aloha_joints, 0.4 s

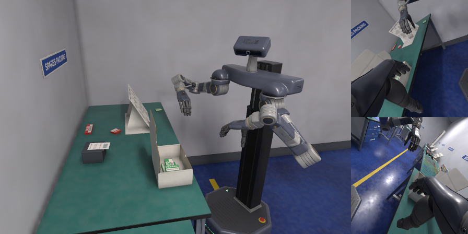R joints 89 78 -71 117 123 -79 -46, 335 -216 1018, 5 20 -98, 26 94 21, 83, tips 15 -2 124, 20 96 125, 4 96 125, -12 96 122, -28 97 106. L joints 78 59 -54 116 110 -97 -37, 337 213 1020, 6 -20 -98, -25 95 -21, 91, tips 15 6 125, 21 -100 125, 4 -100 125, -13 -101 121, -28 -99 105. Torso joints 532. Base. Camera 1112 946 1552, -48 -80 -38, -86 51 1
[1.368, 1.038, -0.941, 2.029, 1.916, -1.693, -0.649, 0.95, 0.015, 0.006, 0.125, 0.021, -0.100, 0.125, 0.004, -0.100, 0.125, -0.013, -0.101, 0.121, -0.028, -0.099, 0.105, 1.552, 1.356, -1.237, 2.035, 2.150, -1.370, -0.804, 0.87, 0.015, -0.002, 0.124, 0.020, 0.096, 0.125, 0.004, 0.096, 0.125, -0.012, 0.096, 0.122, -0.028, 0.097, 0.106, 0.532, 0.000, 0.000, 0.000]

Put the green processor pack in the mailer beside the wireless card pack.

[1.364, 1.036, -0.945, 2.013, 1.912, -1.695, -0.661, 0.95, 0.015, 0.006, 0.125, 0.021, -0.101, 0.125, 0.004, -0.101, 0.125, -0.013, -0.101, 0.121, -0.028, -0.100, 0.105, 1.535, 1.361, -1.241, 2.029, 2.144, -1.362, -0.797, 0.87, 0.015, -0.002, 0.124, 0.020, 0.096, 0.125, 0.004, 0.096, 0.125, -0.012, 0.096, 0.122, -0.028, 0.097, 0.106, 0.532, -0.051, -0.045, -0.019]
